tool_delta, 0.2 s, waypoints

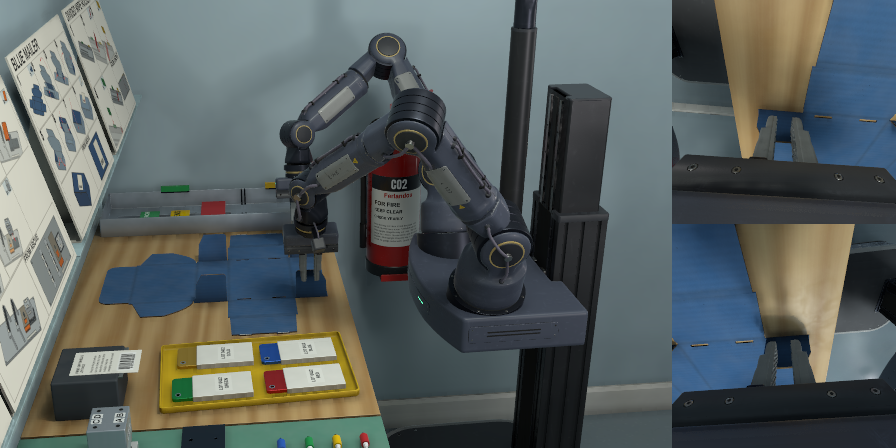R -84 793 1969, 3 97 -25, 99 0 12, 16. L -54 792 1698, -2 97 25, -99 1 -12, 16. Base. Camera 1641, 0 37 93, 100 0 0

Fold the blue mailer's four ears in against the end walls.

R505519499500507500484 L489532474500503500540 B500500500
